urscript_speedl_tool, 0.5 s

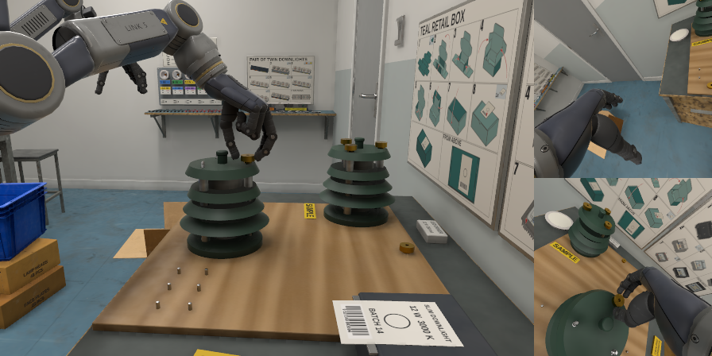R -36 130 703, -1 100 -1, 100 1 -5, 26, tips 15 27 125, 24 67 125, 6 68 126, -10 43 56, -22 42 50. L -384 32 1081, 0 100 0, -79 0 -62, 96, tips 15 12 123, 21 -106 124, 4 -106 125, -13 -107 122, -28 -104 102. Base. Camera 321, 0 25 97, 100 0 0

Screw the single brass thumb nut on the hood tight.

speedl(in_tool([0.002, 0.000, -0.004, 0.00, 0.00, -1.92]), a=5) # right
rq_move(184) # right
set_thumb([0.000, -0.002, 0.000]) # right
set_index([0.000, 0.000, 0.000]) # right
set_middle([0.000, 0.000, 0.000]) # right
set_ring([0.000, -0.006, 0.016]) # right
set_little([-0.002, -0.001, 0.010]) # right
speedl(in_tool([0.000, -0.001, 0.000, 0.00, 0.00, 0.00]), a=5) # left
rq_move(0) # left
set_thumb([0.000, 0.000, 0.000]) # left
set_index([0.000, 0.000, 0.000]) # left
set_middle([0.000, 0.000, 0.000]) # left
set_ring([0.000, 0.000, 0.000]) # left
set_little([0.000, 0.000, 0.000]) # left
set_base([0.000, 0.000, 0.000])
